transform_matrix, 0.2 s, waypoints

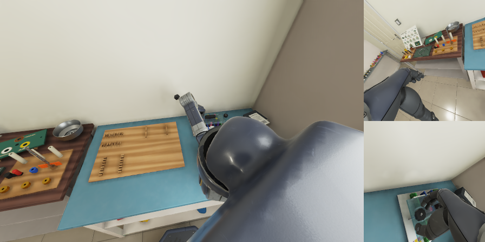R 414 -635 93, 0 0 -100, -6 -100 0, 42, tips 15 18 124, 24 75 125, 6 75 125, -10 40 65, -22 39 60. L 354 394 374, 0 0 -100, -100 0 0, 96, tips 15 12 123, 21 -106 124, 4 -106 125, -13 -107 122, -28 -104 102. Base. Head -52 44. Camera 83 -65 693, 44 -57 -70, -79 -62 0
right matrix: 0.998 -0.061 -0.002 0.414 -0.061 -0.998 0.003 -0.635 -0.002 -0.003 -1.000 0.093; gripper: 0.042; thumb: 0.015 0.018 0.124; index: 0.024 0.075 0.125; middle: 0.006 0.075 0.125; ring: -0.010 0.040 0.065; little: -0.022 0.039 0.060
left matrix: -0.001 -1.000 -0.002 0.354 -1.000 0.001 -0.001 0.394 0.001 0.002 -1.000 0.374; gripper: 0.096; thumb: 0.015 0.012 0.123; index: 0.021 -0.106 0.124; middle: 0.004 -0.106 0.125; ring: -0.013 -0.107 0.122; little: -0.028 -0.104 0.102
base: 0.000 0.000 0.000
head: -0.906 0.769

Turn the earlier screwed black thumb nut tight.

right matrix: 1.000 -0.030 -0.002 0.416 -0.030 -1.000 0.003 -0.634 -0.002 -0.002 -1.000 0.106; gripper: 0.043; ring: -0.010 0.040 0.066; little: -0.021 0.039 0.060
left matrix: -0.001 -1.000 -0.001 0.354 -1.000 0.001 -0.001 0.394 0.001 0.001 -1.000 0.374
